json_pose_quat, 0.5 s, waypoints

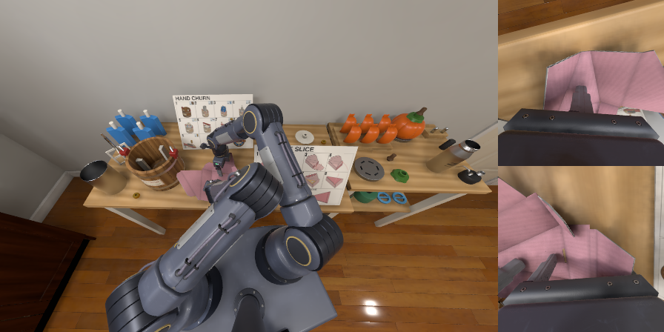R 561 -59 20, 0 0 -100, 85 -52 0, 96. L 448 2 17, 53 -3 -85, 52 80 30, 0. Base. Camera 39 -24 780, 52 -18 -83, -33 -94 0
{"right": {"position": [0.561, -0.059, 0.020], "rotation": [0.002, 0.872, 0.490, 0.001], "gripper": 0.096}, "left": {"position": [0.448, 0.002, 0.017], "rotation": [0.265, 0.310, 0.910, 0.076], "gripper": 0.000}, "base": [0.000, 0.000, 0.000]}

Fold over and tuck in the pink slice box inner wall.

{"right": {"position": [0.532, -0.042, 0.050], "rotation": [-0.007, 0.871, 0.491, -0.002], "gripper": 0.064}, "left": {"position": [0.449, 0.001, 0.013], "rotation": [0.265, 0.310, 0.910, 0.075]}}
